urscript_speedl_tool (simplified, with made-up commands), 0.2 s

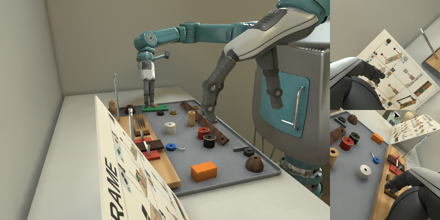R -58 289 845, 0 100 -1, 3 -1 -100, 96, tips 15 -12 123, 21 105 125, 4 106 125. L 117 128 336, 0 100 0, 96 0 28, 96, tips 15 12 123, 21 -106 124, 4 -106 125. Base. Camera 384, 0 37 93, 100 1 0

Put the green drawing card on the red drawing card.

right: speedl(in_tool([0.023, -0.130, 0.017, 0.03, -0.02, -0.67]), a=5)
right: rq_move(0)
right: set_thumb([0.000, 0.000, 0.000])
right: set_index([0.000, 0.000, 0.000])
right: set_middle([0.000, 0.000, 0.000])
left: speedl(in_tool([0.000, 0.000, 0.000, 0.00, 0.00, 0.00]), a=5)
left: rq_move(0)
left: set_thumb([0.000, 0.000, 0.000])
left: set_index([0.000, 0.000, 0.000])
left: set_middle([0.000, 0.000, 0.000])
set_base([0.000, 0.000, 0.00])
